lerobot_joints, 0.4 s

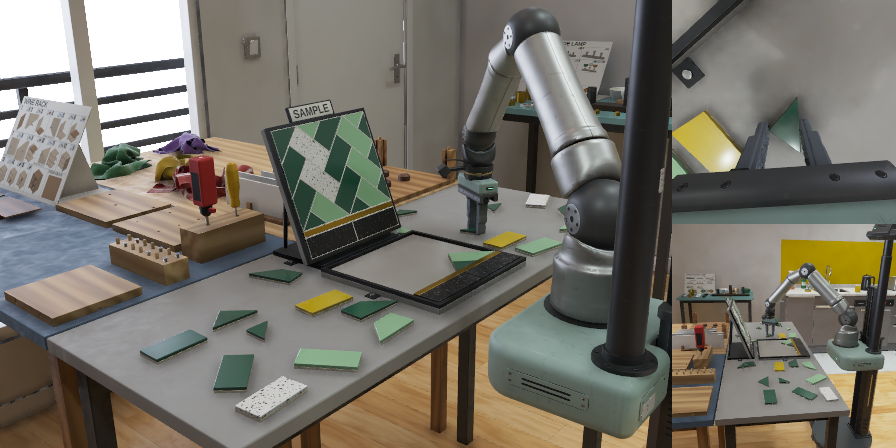R joints 35 40 -3 96 3 43 -100, 476 -338 19, 0 0 -100, 86 -50 0, 34. Torso joints 522. Base. Camera -408 1122 581, 64 -70 -31, -74 -67 -3
{"j1.pos": 35.4, "j2.pos": 40.4, "j3.pos": -3.3, "j4.pos": 96.0, "j5.pos": 3.4, "j6.pos": 43.5, "j7.pos": -100.1, "grip.pos": 31, "t1.pos": 522.0, "forward.pos": 0.0, "left.pos": 0.0, "turn_left.pos": 0.0}

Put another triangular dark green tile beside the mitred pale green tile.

{"j1.pos": 33.7, "j2.pos": 35.8, "j3.pos": -4.8, "j4.pos": 98.3, "j5.pos": 4.1, "j6.pos": 46.1, "j7.pos": -94.5, "grip.pos": 22, "t1.pos": 522.0, "forward.pos": 0.0, "left.pos": 0.2, "turn_left.pos": 0.0}
